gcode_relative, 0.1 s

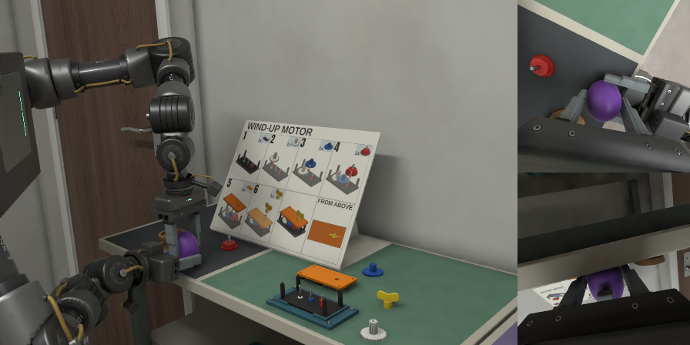R 428 41 819, 71 68 -17, -69 72 0, 59. L 433 44 844, 0 0 -100, -72 -70 0, 59. Camera 404 -1105 1271, 17 96 -23, 98 -18 -6

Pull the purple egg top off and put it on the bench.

T1 G91 G1 X0.2 Y0.1 Z-0.6 A0.0 B0.0 C0.0 S49.6
T2 G91 G1 X0.3 Y-0.1 Z1.8 A0.0 B0.0 C0.0 S50.6
